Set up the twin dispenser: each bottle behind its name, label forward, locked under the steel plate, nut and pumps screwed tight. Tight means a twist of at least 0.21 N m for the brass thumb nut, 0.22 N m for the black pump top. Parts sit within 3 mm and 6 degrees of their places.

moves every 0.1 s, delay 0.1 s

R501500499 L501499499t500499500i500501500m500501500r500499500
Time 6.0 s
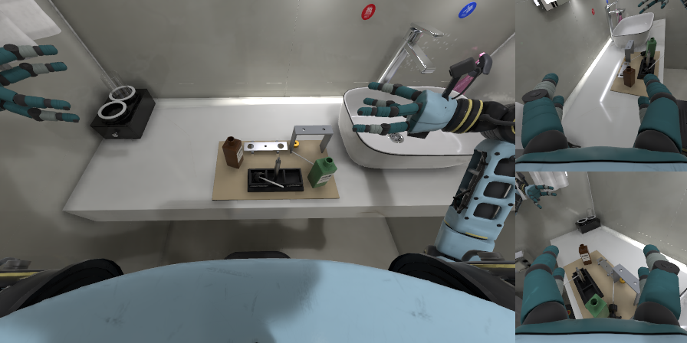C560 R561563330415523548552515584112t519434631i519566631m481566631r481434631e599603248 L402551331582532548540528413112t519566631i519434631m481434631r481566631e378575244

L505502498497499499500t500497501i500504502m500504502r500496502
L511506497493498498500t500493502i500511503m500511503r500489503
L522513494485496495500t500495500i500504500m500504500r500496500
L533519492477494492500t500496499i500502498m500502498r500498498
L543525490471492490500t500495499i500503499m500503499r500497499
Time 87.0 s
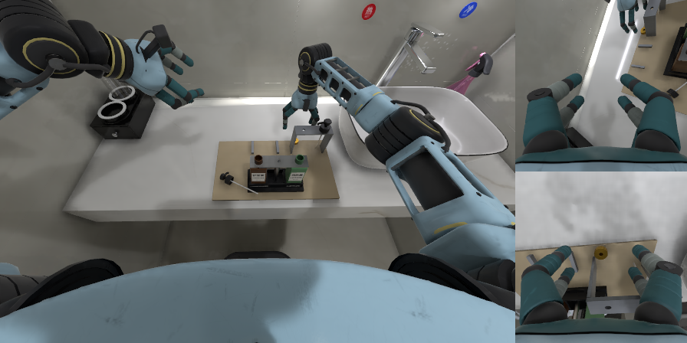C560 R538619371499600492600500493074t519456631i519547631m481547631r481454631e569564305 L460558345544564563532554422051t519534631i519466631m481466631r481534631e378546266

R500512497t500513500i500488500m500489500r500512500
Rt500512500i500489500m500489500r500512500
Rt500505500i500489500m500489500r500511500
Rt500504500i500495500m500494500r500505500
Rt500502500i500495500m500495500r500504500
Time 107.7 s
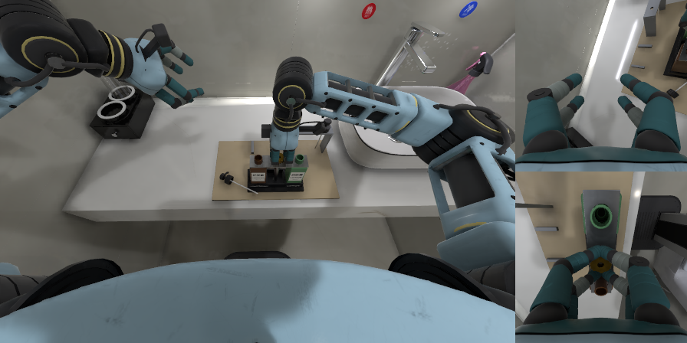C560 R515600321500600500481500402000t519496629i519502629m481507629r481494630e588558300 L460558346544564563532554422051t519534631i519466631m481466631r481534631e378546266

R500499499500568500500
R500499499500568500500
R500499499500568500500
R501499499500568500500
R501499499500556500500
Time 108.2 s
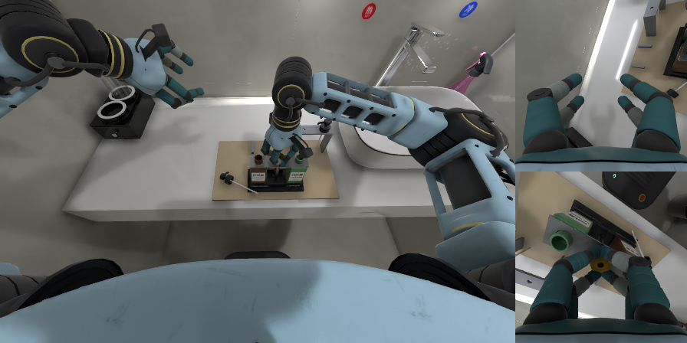C560 R515600321501600500405500467000t519496629i519502629m481507629r481494629e587560300 L460558346544564563532554422051t519534631i519466631m481466631r481534631e378546267

R501499499500534500500
hold
Rt500506497i500490495m500490496r500510495
Rt500504498i500492496m500493497r500507496
hold
Rt499502499i500494497m500494498r500506498
Rt499494501i500504500m500502500r500498500
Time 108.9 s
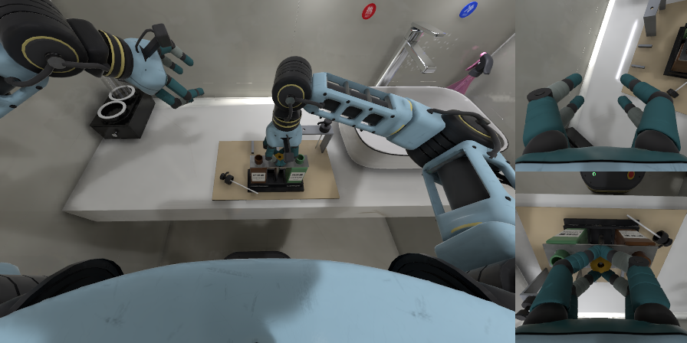C560 R515600321501600500400501497000t519496629i519503630m481507629r481494629e587560300 L460558346544564563532554422051t519534631i519466631m481466631r481534631e378546267

Rt499486501i500514501m500511501r500489501
Rt499484501i500517501m500513501r500486501
Rt500487501i500517501m500514501r500486501
Rt500494501i500509501m500508501r500492501
Rt500499500i500503500m500503500r500497500
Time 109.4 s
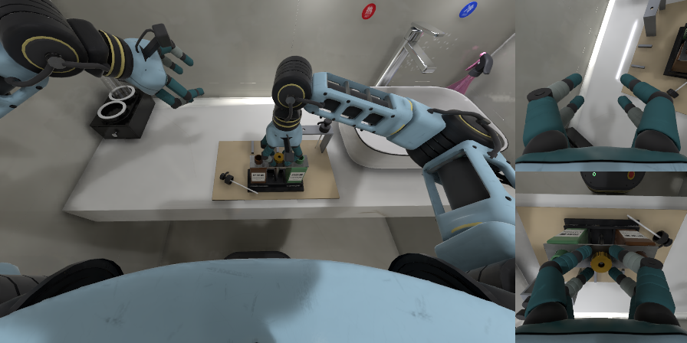C560 R515600321501600500400501496027t519478631i519521631m481521631r481479631e587560300 L460558346544564563532554422051t519534631i519466631m481466631r481534631e378546267

hold
R500496499500488500500t500501500m500499500r500501500
R500490499500465500500e501486502
R501487499500445500500e502481502
R501491499500435500500e503484501
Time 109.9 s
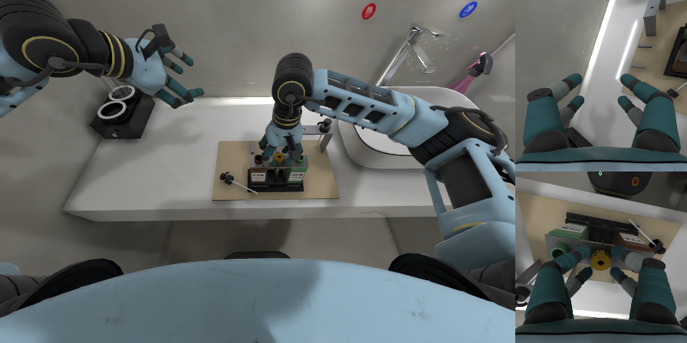C560 R515598321501600500407501463026t519479631i519521631m481521631r481479631e587557301 L460558346544564563532554422051t519534631i519466631m481466631r481534631e378546267

R501496498500433500500
R501499499500432500500
R501499499500432500500
R501499499500432500500
R501499499500432500500
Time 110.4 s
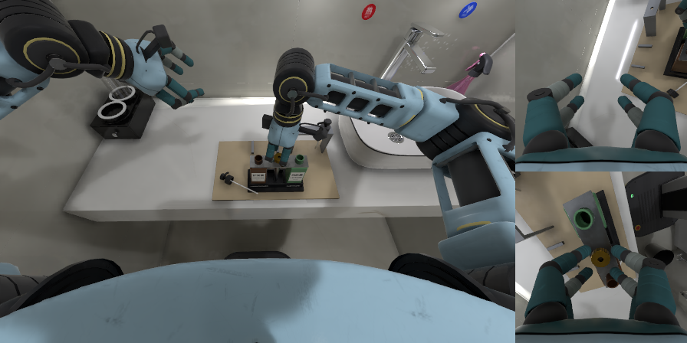C560 R515597321500600500485500401026t519479631i519521631m481521631r481479631e588555301 L460558346544564563532554422051t519534631i519466631m481466631r481534631e378546267

R501499499500432500500
R500500499500432500500
R500500499500432500500
R500500499500432500500
R501499499500432500500
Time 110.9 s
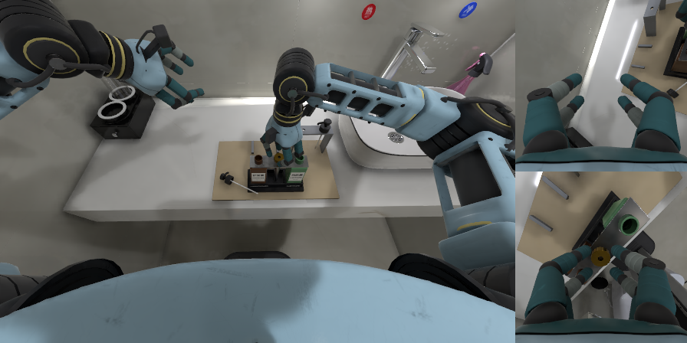C560 R515597321500600500584500446026t519479631i519521631m481521631r481479631e588554301 L460558346544564563532554422051t519534631i519466631m481466631r481534631e378546267

R501499499500432500500
R501499499500432500500
R501500499500432501500
R501500499500432501500
R501499499500432501500
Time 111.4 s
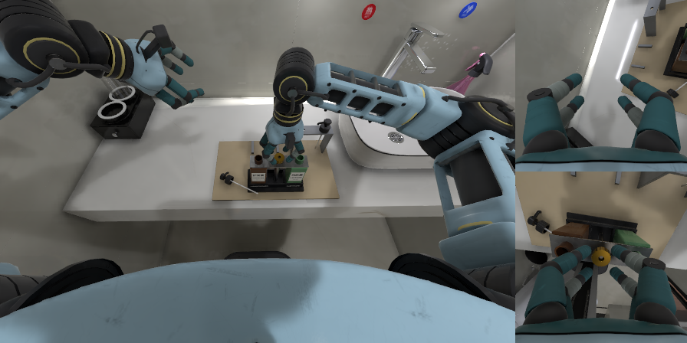C560 R515597321500600500589500546026t519479631i519521631m481521631r481479631e588554301 L460558346544564563532554422051t519534631i519466631m481466631r481534631e378546267

R500499499500432500500
R500499499500433500500
R500500499500432500500
R501499499500432500500
R501499499500432500500
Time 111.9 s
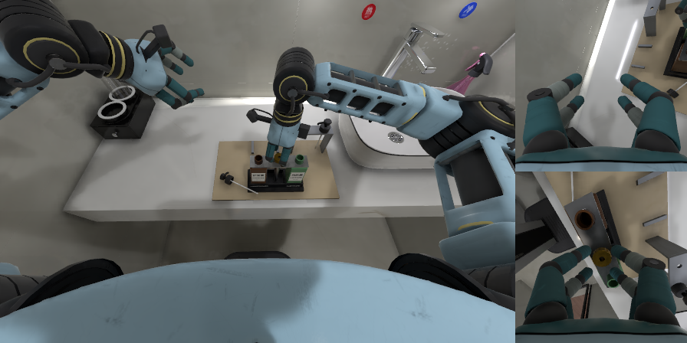C560 R515597321500600500515500599026t519479631i519521631m481521631r481479631e588553301 L460558346544564563532554422051t519534631i519466631m481466631r481534631e378546267

R501499499500432500500
R501500499500432500500
R501501499500432500500
R501504499500432500500
R500507499500445500500
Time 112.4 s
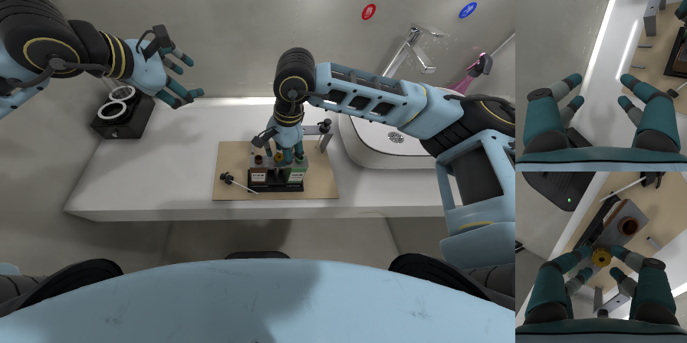C560 R515597321500600500422500563026t519479631i519521631m481521631r481479631e588553301 L460558346544564563532554422051t519534631i519466631m481466631r481534631e378546267

R500509499500467500500
R501508499t500505500i500495500m500496500r500505500
R501505499
Rt500505500m500496500r500505500
Rt500505500i500495500m500496500r500505500
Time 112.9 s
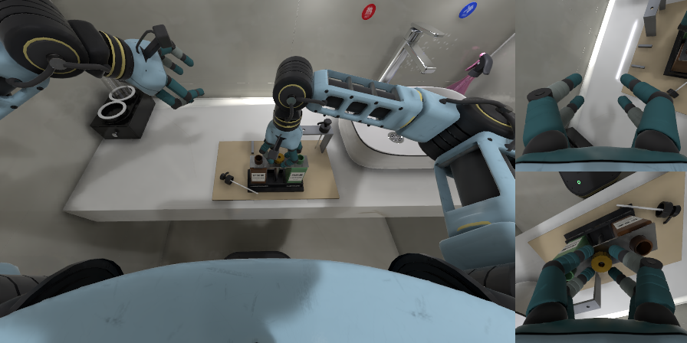C560 R515600321500600500407500538016t519485631i519517631m481517631r481484631e588554300 L460558346544564563532554422051t519534631i519466631m481466631r481534631e378546267

Rt500505500m500496500r500505500
Rt500505500i500495500m500496500r500505500
Rt500505500i500495500m500496500r500505500
Rt500505500i500495500m500496500r500505500
Rt500505500i500495500m500498500r500499500
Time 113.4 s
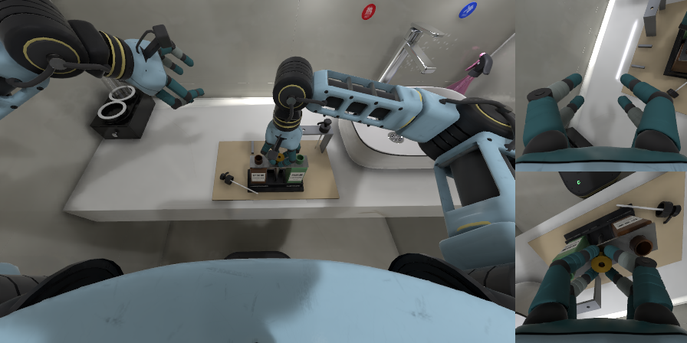C560 R515600321500600500408500538004t519491631i519511631m481513631r481489631e588554300 L460558346544564563532554422051t519534631i519466631m481466631r481534631e378546267

Rt500502499i500497499m500497499r500504499
Rt500505497i500492496m500491496r500510496
Rt500507496i500489494m500488495r500513494
R500500499500512500500t500506497
R500500499500534500500
R501500499500555500500i500492496
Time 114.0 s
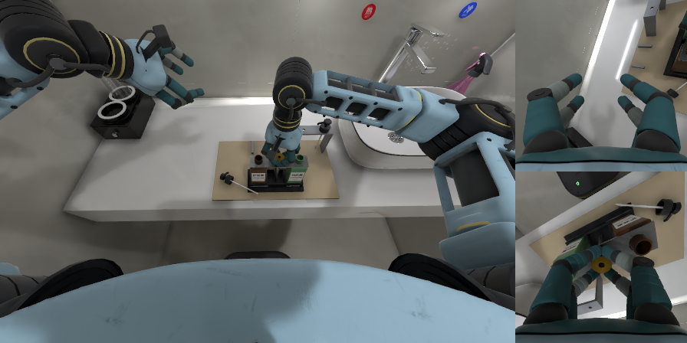C560 R515600321500600500414500552000t519495630i519507629m481511631r481491631e588555300 L460558346544564563532554422051t519534631i519466631m481466631r481534631e378546267

R501500499500565501500t500505498i500491496m500489495r500512495
R501500499500568501500t500506497i500490495m500487494r500513494e500498500
R501500499500568500500t500507496i500488494m500485493r500515493
R501499499500568500500
R501499499500568500500
